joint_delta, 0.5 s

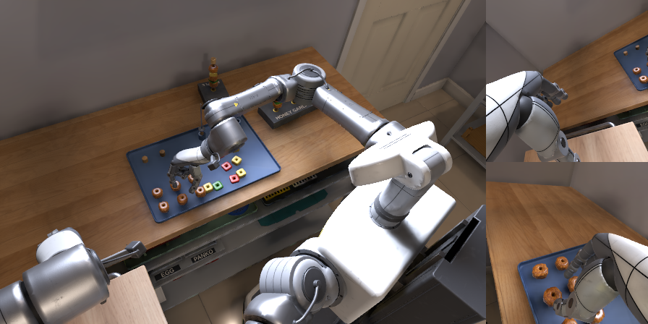R joints 83 26 -64 99 -118 65 -108, 523 183 67, -16 31 -94, 90 44 -1, 22, tips 14 25 134, 17 77 135, 7 47 80, -11 43 72. L joints 124 128 -86 109 -75 90 -172, 360 505 324, 0 0 -100, -100 0 0, 104, tips 9 10 133, 25 -112 135, 6 -113 135, -11 -113 131. Torso joints 555. Camera 33 485 967, 39 -45 -80, -69 -72 6

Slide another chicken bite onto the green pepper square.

R489490488499479490504501t500499500i500500500m500500500r500500500
